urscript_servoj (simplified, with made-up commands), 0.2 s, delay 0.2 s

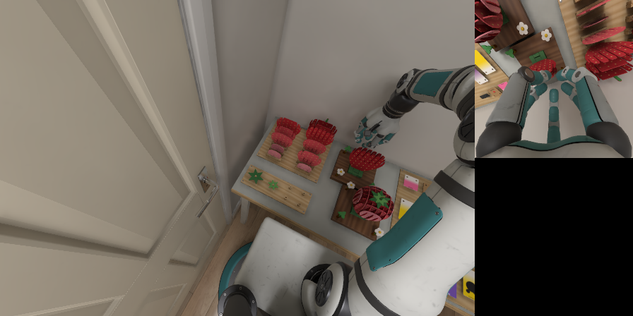R joints -1 28 97 0 55 -11, 613 8 212, 0 0 -100, 98 21 0, 26, tips 0 -21 147, 20 -6 147, 13 17 148, -12 16 147, -20 -6 147. Torso joints 710. Base. Camera 1 219 831, 44 24 -87, 48 -88 0
servoj([-0.0134, 0.4831, 1.6974, -0.0023, 0.9638, -0.1986])
rq_move(214)
set_thumb([0.000, -0.021, 0.147])
set_index([0.020, -0.006, 0.147])
set_middle([0.013, 0.017, 0.148])
set_ring([-0.012, 0.016, 0.147])
set_little([-0.020, -0.006, 0.147])
set_torso([0.710])
set_base([0.000, 0.000, 0.0000])

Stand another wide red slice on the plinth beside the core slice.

servoj([-0.1695, 0.5366, 1.5911, -0.0036, 1.0132, 0.0966])
set_index([0.019, -0.007, 0.147])
set_middle([0.012, 0.017, 0.147])
